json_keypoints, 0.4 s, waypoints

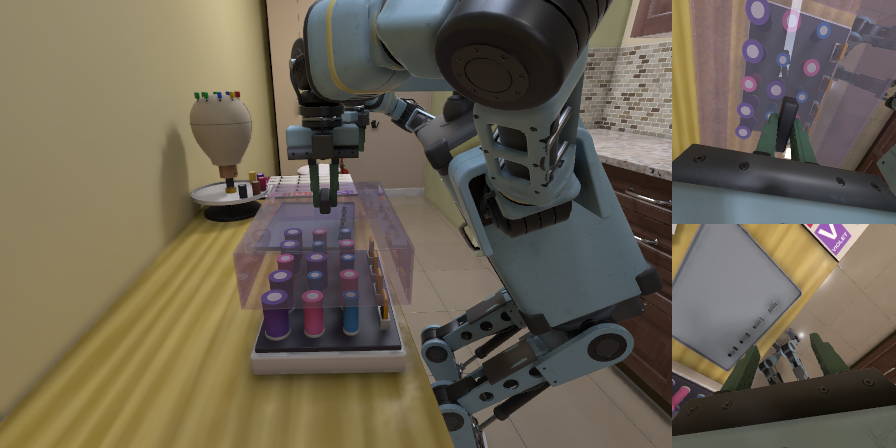R 402 -327 219, 0 0 -100, -47 -88 0, 70. L 396 247 235, 0 0 -100, -99 -17 0, 18. Base. Camera 292 790 414, 14 -92 -38, -99 -15 -2
{"right": {"points": [401.9, -327.0, 339.0, 423.1, -287.2, 219.0, 380.2, -366.7, 219.1]}, "left": {"points": [396.1, 246.4, 354.8, 377.0, 243.4, 234.9, 414.2, 249.7, 234.7]}, "base": [0.0, 0.0, 0.000]}

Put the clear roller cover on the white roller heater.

{"right": {"points": [401.7, -327.0, 339.1, 422.9, -287.2, 219.1, 380.1, -366.7, 219.1]}, "left": {"points": [394.0, 229.4, 351.8, 378.0, 227.1, 231.8, 409.4, 231.9, 231.7]}, "base": [0.0, 0.1, 0.000]}
